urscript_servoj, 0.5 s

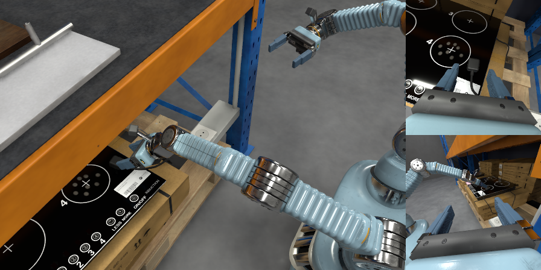R joints 6 14 -20 102 68 84 56, 519 -226 679, 33 93 -14, 94 -33 3, 94. L joints 12 45 19 76 92 -28 66, 788 267 505, 77 12 -63, 16 -99 0, 65. Torso joints 116. Camera 181 823 1435, 36 -59 -73, -85 -52 0
servoj([0.1011, 0.2428, -0.3567, 1.7732, 1.1922, 1.4709, 0.9740]) # right
rq_move(0) # right
servoj([0.2008, 0.7793, 0.3244, 1.3350, 1.6085, -0.4897, 1.1578]) # left
rq_move(79) # left
set_torso([0.116])

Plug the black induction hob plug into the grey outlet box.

servoj([0.2162, 0.9584, 0.3535, 1.1031, 1.6761, -0.4781, 1.0033]) # left
